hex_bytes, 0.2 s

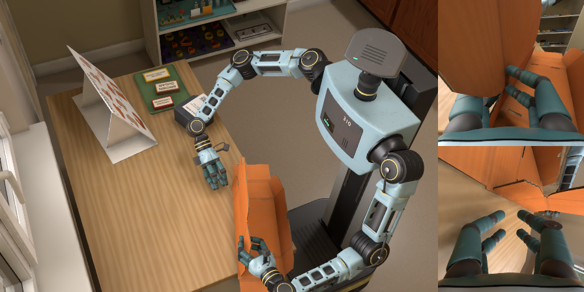R 20 1438 1003, 40 53 -75, 25 -85 -47, 18, tips 19 -17 131, 19 18 132, -19 17 131, -19 -17 131. L 104 1394 751, -47 14 87, 88 7 46, 0, tips 18 0 127, 19 -13 130, -19 -14 133, -19 -3 125. Base. Camera 1477, 1 77 63, 100 -1 0

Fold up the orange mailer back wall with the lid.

95277F7058C77238DBD60800800800800800800800800800800800800800800800800800800FFF800800800800800800800800800800800800800800800
